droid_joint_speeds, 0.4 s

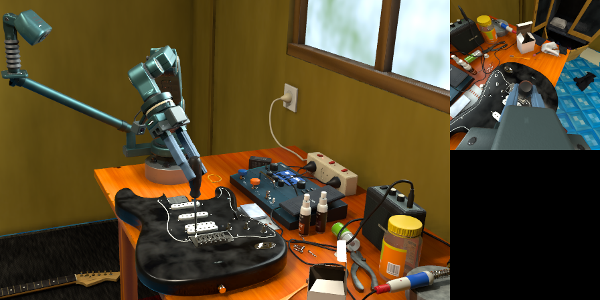R joints 23 41 46 34 67 -55, 458 -98 918, 60 31 -74, 45 -89 -1, 23. Camera 1474 -485 1359, -86 38 -34, 40 92 3

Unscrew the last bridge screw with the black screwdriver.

[-0.40, -0.48, 0.91, -0.74, -0.93, 1.34, 1.00]
